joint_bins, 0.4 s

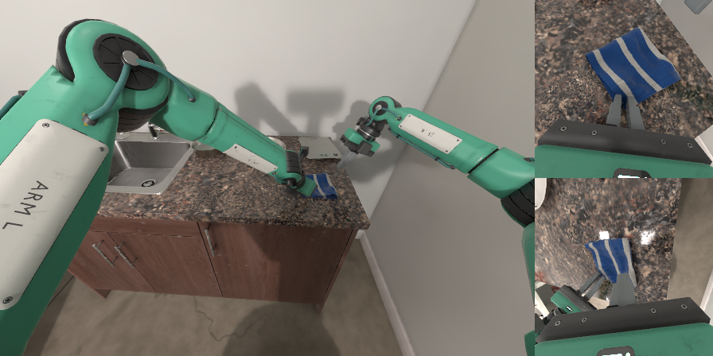R joints 89 49 -79 77 -72 88 -149, 686 -309 1008, 1 41 -91, -4 -91 -41, 0. L joints 122 -11 -138 86 -79 18 51, 642 -175 928, 42 -41 -81, -71 -71 -1, 10. Torso joints 576. Camera 142 -9 1381, 79 -5 -61, -7 -100 0

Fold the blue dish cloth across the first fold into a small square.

128 128 128 128 128 128 128 0 125 132 133 131 111 132 140 18 128
